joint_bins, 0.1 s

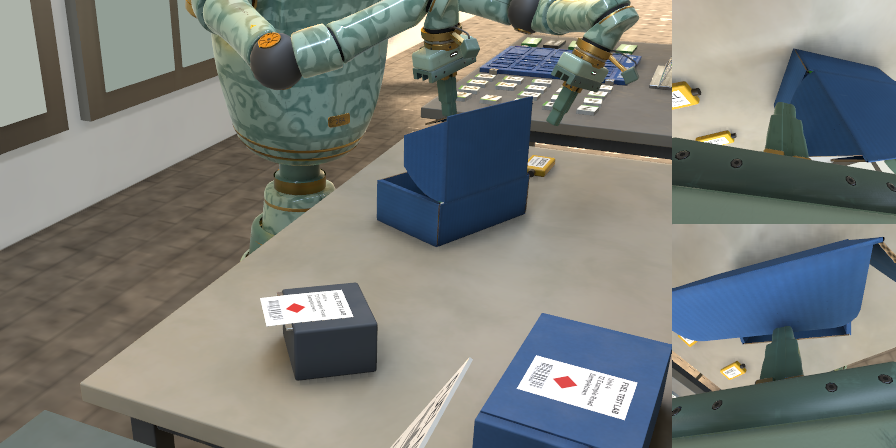R joints 79 15 -62 91 121 -127 114, 490 -17 225, 0 21 -98, 1 -98 -21, 0. L joints 82 30 -65 61 139 -129 80, 557 207 183, -26 -30 -92, 9 -95 29, 0. Torso joints 328. Base. Camera 1435 -1025 589, -72 57 -40, 62 78 0

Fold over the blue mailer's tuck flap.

124 126 129 122 122 130 121 1 128 128 128 128 128 128 128 0 128 128 128 128
